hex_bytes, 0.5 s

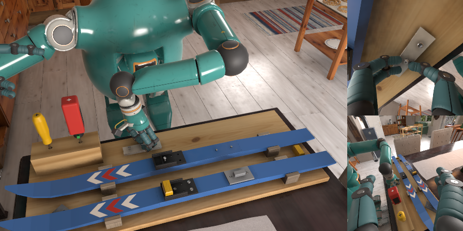R -331 363 584, 94 33 -8, -9 3 -100, 126, tips 0 -75 146, 12 74 147, -12 74 147. L -96 709 684, 18 98 -1, -70 14 70, 12, tips 0 15 129, 12 -14 130, -12 -14 130. Base. Camera 740, 0 65 76, 100 1 0

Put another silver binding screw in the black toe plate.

80080080080080080000080080080080080080080080080080A80382B800800800F9B8007C48088008398088008447FE800800800
